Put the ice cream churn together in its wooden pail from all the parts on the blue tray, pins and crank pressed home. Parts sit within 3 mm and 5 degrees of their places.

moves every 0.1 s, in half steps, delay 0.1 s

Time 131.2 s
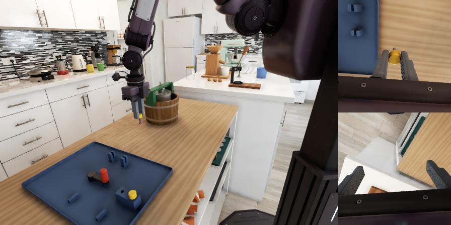C523 R619504477500600500400500494110e682413427 L468568412500600500548500588020e503435383

L511452595
L511452595
L513454595
L511454597
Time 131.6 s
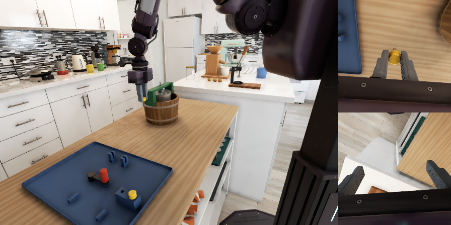C523 R619504477500600500400500494110e682413427 L470557434500600500548500588020e502434388

L511456597
L513460597
L512472591
L511484581500500502500
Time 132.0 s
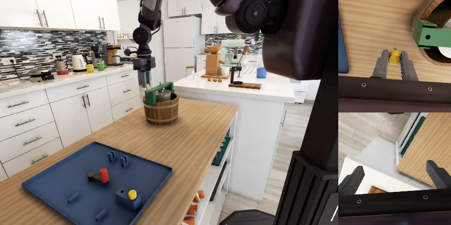C523 R619504477500600500400500494110e682413427 L472548456500600500548500588020e500436397

L508500557
L505510536
L504506516
L502500502
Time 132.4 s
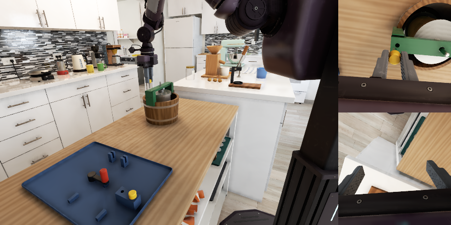C523 R619504477500600500400500494110e682413427 L473548470499600499548501588020e499439408

hold
hold
L504506497
L504516499
